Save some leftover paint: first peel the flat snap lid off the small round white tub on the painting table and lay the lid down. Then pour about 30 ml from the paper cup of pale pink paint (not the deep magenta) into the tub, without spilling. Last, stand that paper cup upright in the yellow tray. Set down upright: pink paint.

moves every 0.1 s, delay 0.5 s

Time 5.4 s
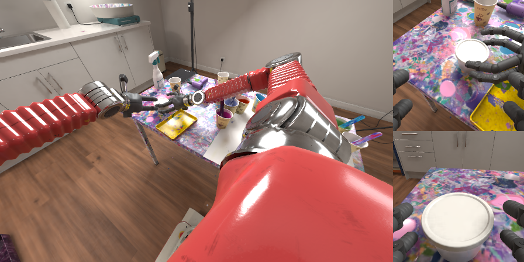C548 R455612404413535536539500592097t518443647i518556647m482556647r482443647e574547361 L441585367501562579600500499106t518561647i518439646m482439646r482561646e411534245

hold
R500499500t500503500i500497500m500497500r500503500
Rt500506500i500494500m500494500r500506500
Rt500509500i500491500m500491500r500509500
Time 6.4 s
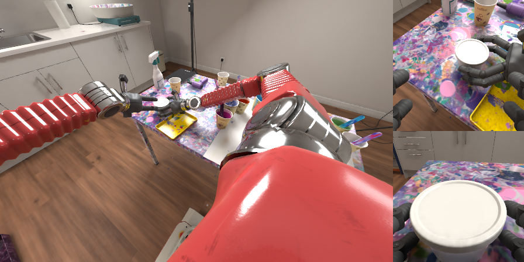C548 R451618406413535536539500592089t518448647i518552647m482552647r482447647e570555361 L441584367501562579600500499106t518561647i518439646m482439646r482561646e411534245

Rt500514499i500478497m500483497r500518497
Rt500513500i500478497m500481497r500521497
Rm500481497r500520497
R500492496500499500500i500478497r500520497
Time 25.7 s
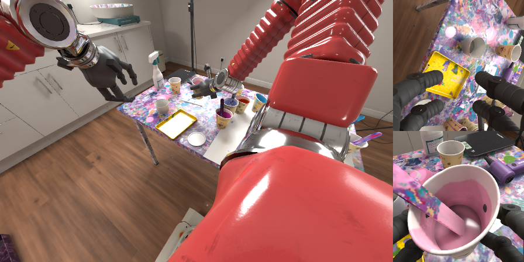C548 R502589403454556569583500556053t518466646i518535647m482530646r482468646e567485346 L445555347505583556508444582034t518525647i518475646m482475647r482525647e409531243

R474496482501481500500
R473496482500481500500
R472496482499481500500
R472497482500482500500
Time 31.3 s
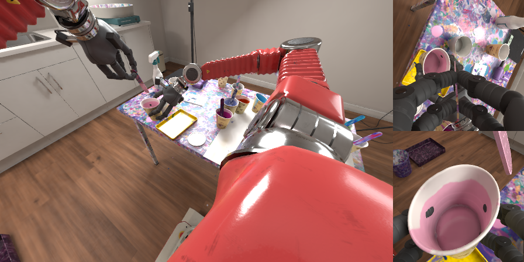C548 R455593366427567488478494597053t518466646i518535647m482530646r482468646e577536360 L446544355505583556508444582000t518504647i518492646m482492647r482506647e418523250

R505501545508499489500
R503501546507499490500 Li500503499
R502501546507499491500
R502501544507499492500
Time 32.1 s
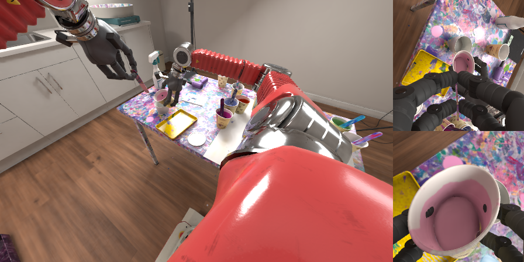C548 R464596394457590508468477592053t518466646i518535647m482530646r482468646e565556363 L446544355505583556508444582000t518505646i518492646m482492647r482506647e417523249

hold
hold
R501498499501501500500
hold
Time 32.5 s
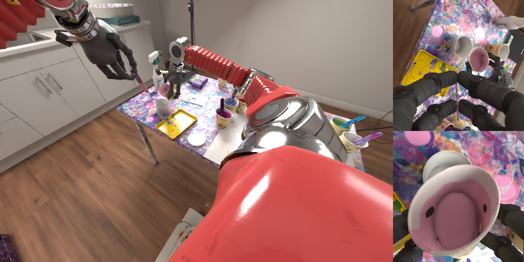C548 R465597411467593515464473589053t518466646i518535647m482530646r482468646e554561365 L446544355505583556508444582000t518505646i518492646m482492647r482506647e417523249

hold
hold
hold
hold
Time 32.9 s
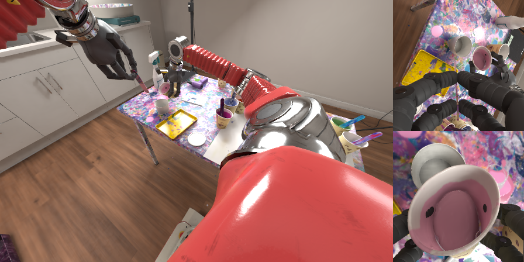C548 R465597414469594516463473589053t518466646i518535647m482530646r482468646e553561365 L446544355505583556508444582000t518505646i518492646m482492647r482506647e417524249

hold
hold
hold
hold
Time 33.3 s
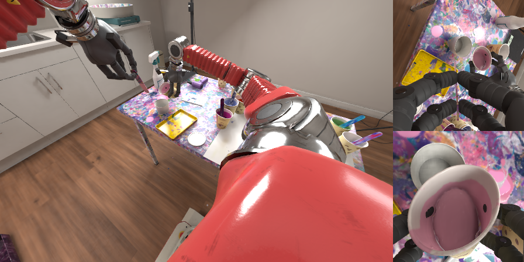C548 R465597414469594517464472589053t518466646i518535647m482530646r482468646e553561365 L446544355505583556508444582000t518505646i518492646m482492647r482506647e417523249

hold
hold
hold
hold
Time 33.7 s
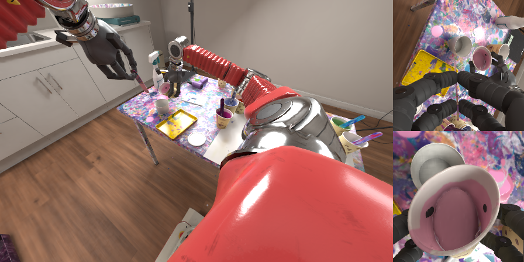C548 R465597414469594517464472589053t518466646i518535647m482530646r482468646e553561365 L446544355505583556508444582000t518505646i518492646m482492647r482506647e417524249

hold
hold
hold
hold
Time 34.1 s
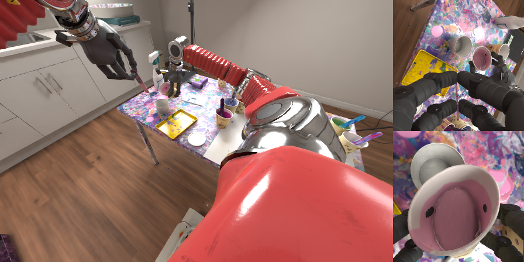C548 R465597414469594517464472589053t518466646i518535647m482530646r482468646e553561365 L446544355505583556508444582000t518505646i518492646m482492647r482506647e417523249

R500498499504499496500
R500497499507499491500
R499497498510500488500
R498497498511500487500
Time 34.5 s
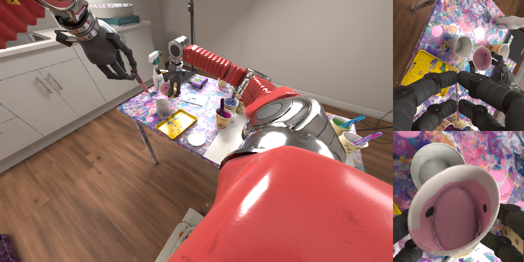C548 R465597414469594517464472589053t518466646i518535647m482530646r482468646e553561365 L446544355505583556508444582000t518505646i518492646m482492647r482506647e417523249

R498497498511500486500
R497497497512501486500
R497497496512501485500
R497497496511500486500
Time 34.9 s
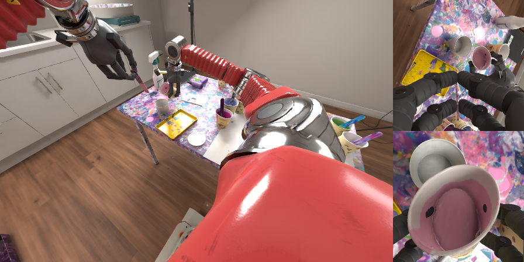C548 R465597414475594521461470587053t518466646i518535647m482530646r482468646e551561366 L446544355505583556508444582000t518505646i518492646m482492647r482506647e417523249

R497496496510500488500e484498501
R497496496509500490500e487494502
R498497498505500494500
hold
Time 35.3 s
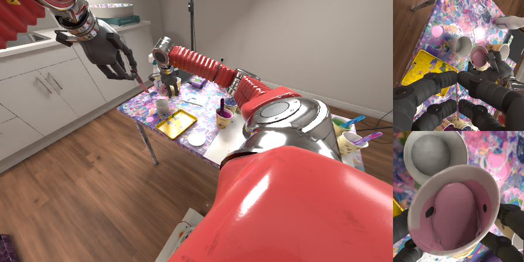C548 R464596414494592538455464582053t518466646i518535647m482530646r482468646e543562366 L446544355505583556508444582000t518505646i518492646m482492647r482506647e417523249

hold
R501498499
hold
hold
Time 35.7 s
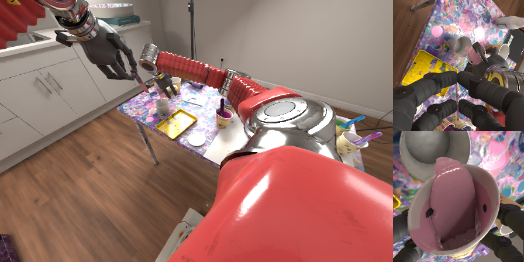C548 R463596413511585552448461576053t518466646i518535647m482530646r482468646e536561367 L446544355505583556508444582000t518505646i518492646m482492647r482506647e417524249

hold
hold
hold
hold
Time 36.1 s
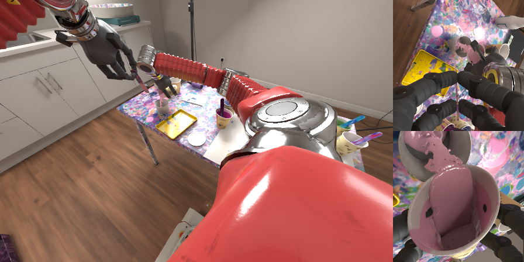C548 R463595413513584553447461575052t518466646i518535647m482530646r482468646e535561367 L446544355505583556508444582000t518505646i518492646m482492647r482506647e417524249

hold
hold
hold
R501498500499500501500
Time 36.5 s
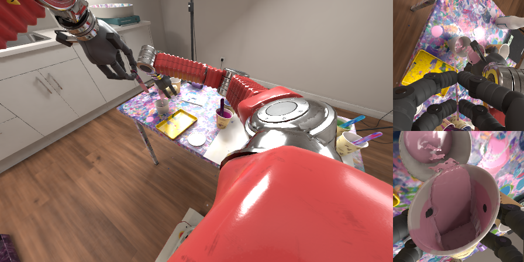C548 R463595413513584552447461575052t518466646i518535647m482530646r482468646e535561367 L446544355505583556508444582000t518505646i518492646m482492647r482506647e417524249

R503499501496500506500
R505500502492500510500
R505500503490500513500
R504500503488500514500
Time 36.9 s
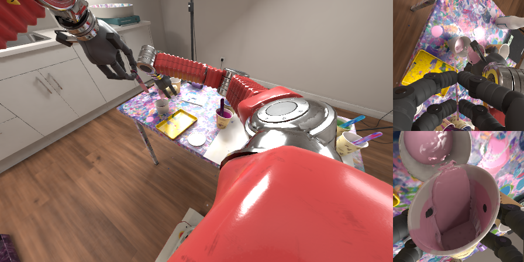C548 R463595413513584552447461575052t518466646i518535647m482530646r482468646e535561367 L446544355505583556508444582000t518505646i518492646m482492647r482506647e417524249

R504500502488500515500
R504499502489500515500
R504499501490499513500
R503499501490499512500t500512498m500486496r500516496
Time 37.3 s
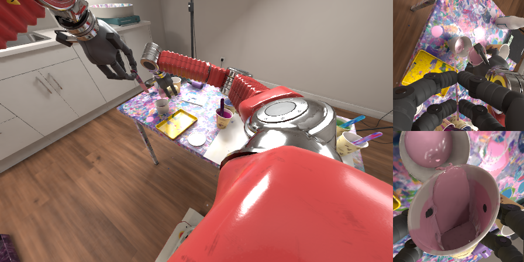C548 R464596413506588547450462578052t518466646i518535647m482530646r482468646e539560367 L446544355505583556508444582000t518505646i518492646m482492647r482506647e417524249

R502499501491500511500
R501499499492500511500
R500498487493500509500
R500497475495501506500e517499496
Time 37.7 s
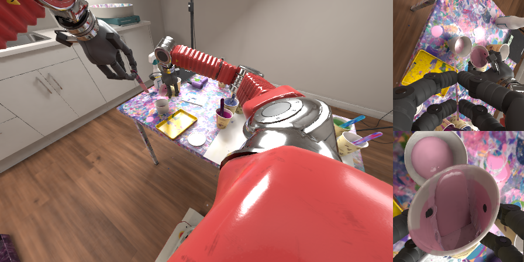C548 R464597414489594533457466583052t518466646i518535647m482530646r482468646e548558367 L446544355505583556508444582000t518505646i518492646m482492647r482506647e417524249

R499496463495501507500e523497494
R499496456494501508500
R499496454493501508500
R498496452493501508500
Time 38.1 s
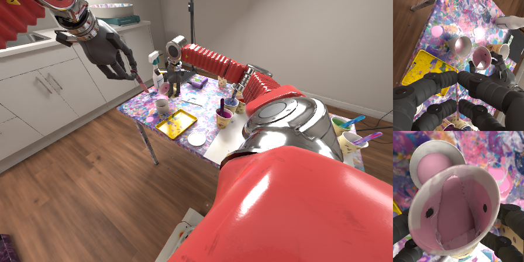C548 R464597414470594518463471588052t518467646i518535647m482530646r482468646e554557366 L446544355505583556508444582000t518505646i518492646m482492647r482506647e417524249

R497496452492501510500
R496495453491501512500
R493495458489501513500
R490496465489501514500
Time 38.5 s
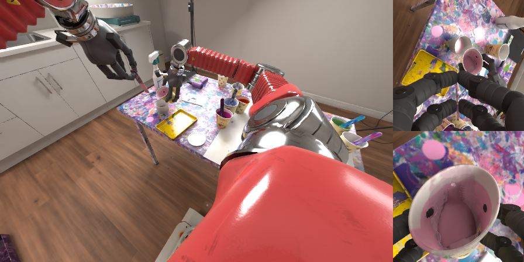C548 R464596399460591511467475591052t518467646i518535647m482530646r482468646e563555364 L446544355505583556508444582000t518505646i518492646m482492647r482506647e417524249

R488497474489501515500
R488496484489501515500 Lt500498499
R486496493489501515500
R486497500490502514500
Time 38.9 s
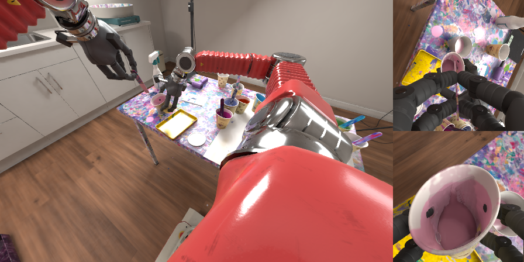C548 R462595378447585502472481594052t518467646i518535647m482530646r482468646e574544361 L446545355505583556508444582000t518505646i518492646m482492647r482506647e417524250

R488497503493502511500
R491497503495501508500
hold
hold
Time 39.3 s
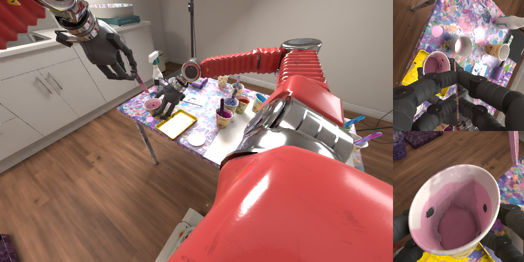C548 R456593366431571490477491597052t518467646i518535647m482530646r482468646e577536360 L446545355505583556508444582000t518505646i518492646m482492647r482506647e417524250

R500498500
hold
hold
hold
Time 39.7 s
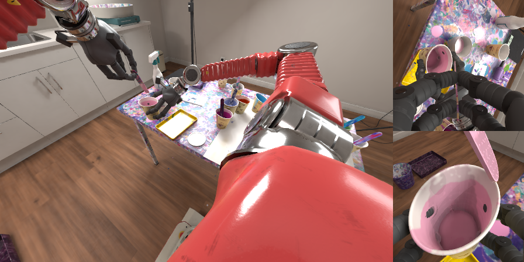C548 R451592367420557484480500598052t518467646i518535647m482530646r482468646e577539360 L446545355505583556508444582000t518505646i518492646m482492647r482506647e417524249

hold
hold
hold
hold
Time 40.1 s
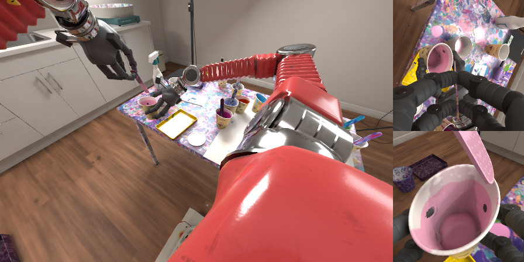C548 R450592367419556483480500598052t518467646i518535647m482530646r482468646e576540360 L446544355505583556508444582000t518505646i518492646m482492647r482506647e417524249

hold
Lt500497499
hold
hold
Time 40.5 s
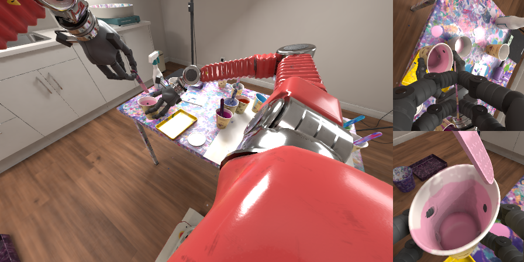C548 R450592367419556484480500598052t518467646i518535647m482530646r482468646e576540360 L446544355505583556508444582000t518505646i518492646m482492647r482506647e417524249

hold
hold
hold
hold
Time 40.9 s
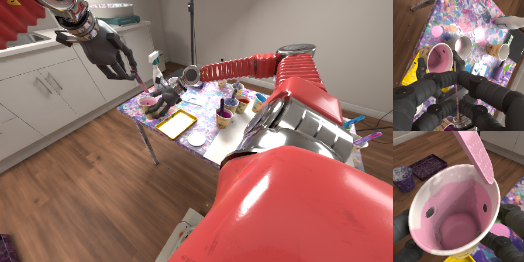C548 R450592367419556484480500598052t518467646i518535647m482530646r482468646e576540360 L446545355505583556508444582000t518505646i518492646m482492647r482506647e417524249

hold
hold
hold
R501496499 L501506499
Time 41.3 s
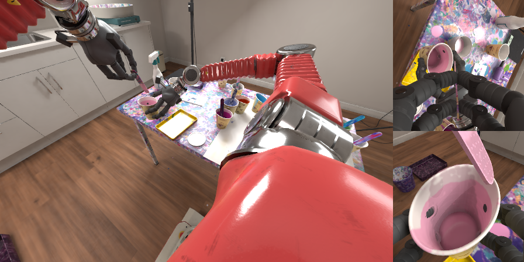C548 R450592367419556484480500598052t518467646i518535647m482530646r482468646e576540360 L446545355505583556508444582000t518505646i518492646m482492647r482506647e417524249

R501494499 L501515499
R501491500 L500522499t500498499
R500489500 L500526499
R500489499 L501526499
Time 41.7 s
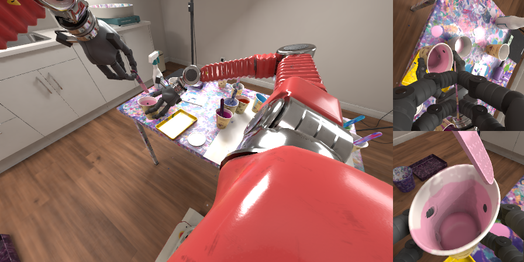C548 R450592367419556484480500598052t518467646i518535647m482530646r482468646e576540360 L446545355505583556508444582000t518505646i518492646m482492647r482506647e417524249

R501491499 L501523500
R501493500 L501518500
R501494500 L501513499
R501495499 L500509499
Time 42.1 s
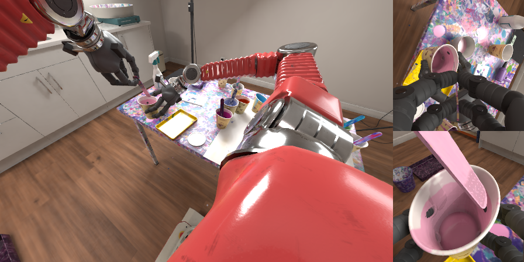C548 R450591367419556484480500598052t518467646i518535647m482530646r482468646e577539360 L446549355505583556508444582000t518505646i518492646m482492647r482506647e416527249

R500496499 L500505500
hold
hold
R501498500
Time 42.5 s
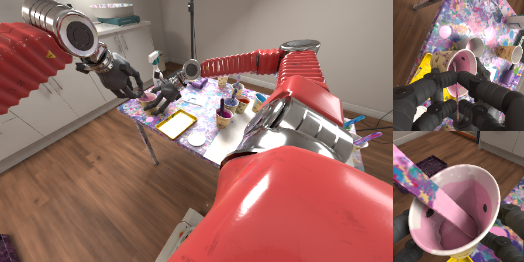C548 R450587367419556484480500598052t518467646i518535647m482530646r482468646e577537360 L446561355505583556508444582000t518505646i518492646m482492647r482506647e414533248

hold
hold
hold
hold
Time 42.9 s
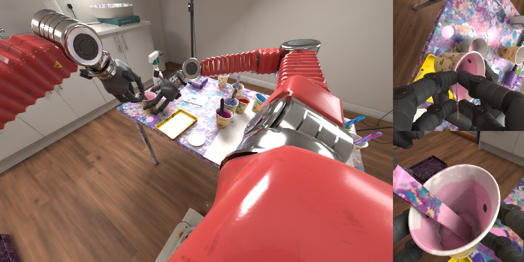C548 R450586367419557484480500598052t518467646i518535647m482530646r482468646e577537360 L446565355505583556508444582000t518505646i518492646m482492647r482506647e414535248

hold
hold
hold
Lt500500499i500501499m500503498r500496498
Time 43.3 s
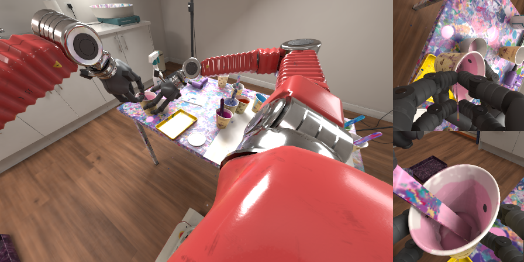C548 R450586367419556484480500598052t518467646i518535647m482530646r482468646e577537360 L446564355505583556508444582000t518505646i518492646m482492647r482506647e414535248

Lt500508500i500494500m500496499r500505499
Lt500515501i500488501m500489500r500513500
Lt500515501i500487501m500487500r500514500
Lr500511500
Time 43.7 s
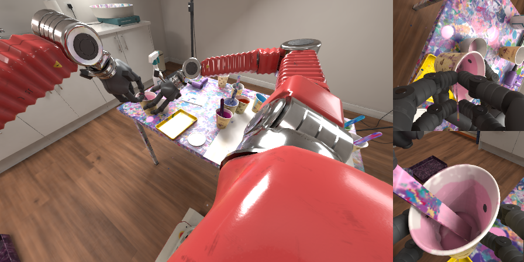C548 R450586367419556484480500598052t518467646i518535647m482530646r482468646e577537360 L446564355505583556508444582000t518505646i518492646m482492647r482506647e414535248

Lm500495500
Lt500500499i500499500
Lt500499500
L500493494
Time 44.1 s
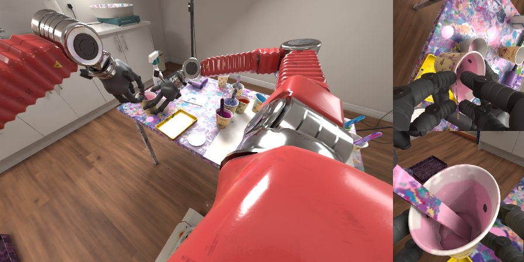C548 R450586367419556484480500598052t518467646i518535647m482530646r482468646e577537360 L446565355505583556508444582009t518512646i518488646m482489646r482510646e414535248

L499485488
L498476482
L498468478
L498466478
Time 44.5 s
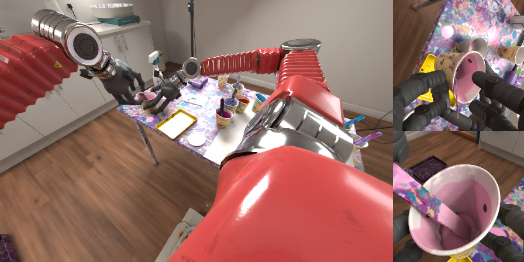C548 R450586367419556484480500598052t518467646i518535647m482530646r482468646e577537360 L446565355505583556508444582027t518522646i518479647m482479647r482521647e414535248

L498466481e494486493
R507502501500503500500 L499471485499500500500
R515507504500507500500 L500477488
R523511506500512501500 L501486493
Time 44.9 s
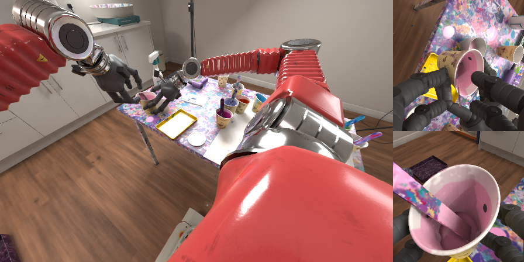C548 R450586367419556483480500598052t518467646i518535647m482530646r482468646e577537360 L446559350505583556508444582026t518521647i518479647m482479647r482521647e411532245

R528514508500515501500 L501493497
R530516509500516500500
R529516508500516499500
R526518507500517500500
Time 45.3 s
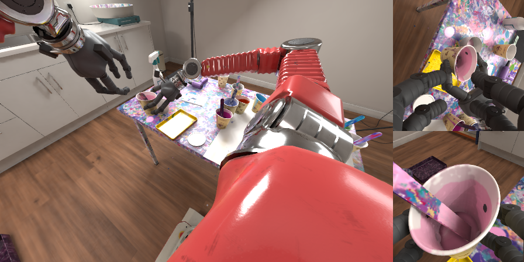C548 R451587367419556485482500598052t518467646i518535647m482530646r482468646e578535359 L445545342505583556508444582026t518521647i518479647m482479647r482521647e408526241

R523520507500517500500
R519524506500514500500
R513528505500510500500
R508526503500506500500
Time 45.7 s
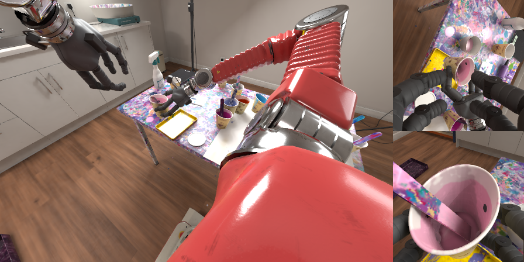C548 R462593371417556502503500600052t518467646i518535647m482530646r482468646e581519355 L445542340505583555508444583026t518521647i518479647m482479647r482521647e407524241

R504519501
R502513500
R501510499500501500500
R500506499
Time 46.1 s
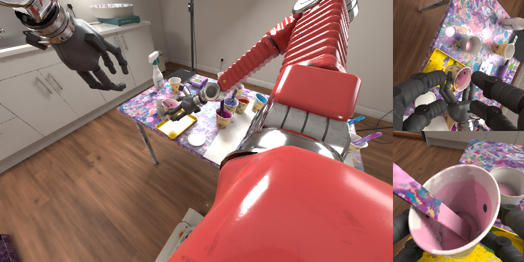C548 R472602375420556522526500597052t518467646i518535647m482530646r482468646e575509356 L445542340505583555508444583026t518521647i518479647m482479647r482521647e407524241

hold
hold
hold
hold
